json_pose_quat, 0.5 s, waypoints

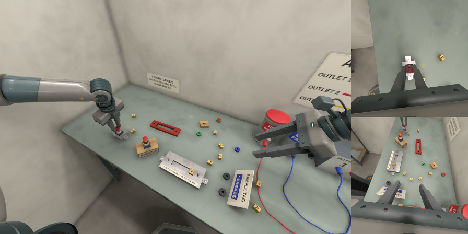R 431 -235 1051, 21 53 -82, 93 -36 0, 69. L 547 383 914, 15 17 -97, 94 -34 9, 23. Base. Head 8 44. Camera 136 11 1436, 71 10 -70, 14 -99 0
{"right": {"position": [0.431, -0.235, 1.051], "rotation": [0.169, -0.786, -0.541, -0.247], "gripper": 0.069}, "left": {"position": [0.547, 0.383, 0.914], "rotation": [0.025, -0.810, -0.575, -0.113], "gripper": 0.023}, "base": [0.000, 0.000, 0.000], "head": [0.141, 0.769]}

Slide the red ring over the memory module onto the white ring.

{"left": {"position": [0.548, 0.380, 0.909], "rotation": [0.085, -0.808, -0.565, -0.143], "gripper": 0.000}, "head": [0.143, 0.768]}
